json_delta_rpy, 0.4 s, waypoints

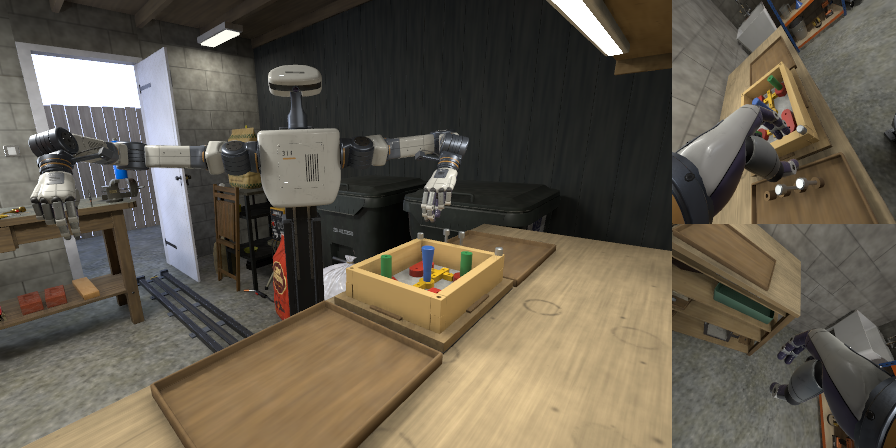R 469 -560 202, -1 0 -100, 94 34 -1, 38, tips 15 20 125, 24 73 125, 7 73 125, -10 40 66, -22 39 60. L 414 360 161, 2 0 -100, -68 74 -1, 42, tips 15 -19 125, 24 -75 126, 6 -76 126, -10 -40 63, -21 -39 57. Base. Camera 1307 -77 384, -96 15 -24, 17 99 -4

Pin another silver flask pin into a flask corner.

{"right": {"position": {"x": 0.6, "y": 0.8, "z": -0.1}, "thumb": {"thumb_x": 0.1, "thumb_y": 0.0, "thumb_z": 0.0}, "index": {"index_x": 0.0, "index_y": 0.6, "index_z": 0.0}, "middle": {"middle_x": 0.0, "middle_y": -0.1, "middle_z": 0.1}, "ring": {"ring_x": -0.1, "ring_y": 0.0, "ring_z": -0.2}, "little": {"little_x": 0.4, "little_y": 0.5, "little_z": -0.4}}, "left": {"position": {"x": -13.6, "y": 51.0, "z": -20.0}, "rotation": {"roll": 0.0, "pitch": 1.1, "yaw": 8.2}, "thumb": {"thumb_x": 0.0, "thumb_y": 0.7, "thumb_z": 0.0}, "index": {"index_x": 0.0, "index_y": 0.1, "index_z": 0.0}, "middle": {"middle_x": 0.0, "middle_y": -0.1, "middle_z": 0.0}, "ring": {"ring_x": 0.0, "ring_y": 0.0, "ring_z": 3.2}, "little": {"little_x": 0.0, "little_y": 0.0, "little_z": 2.0}}, "base": {"forward": -0.2, "left": -0.1, "turn_left": 0.0}}
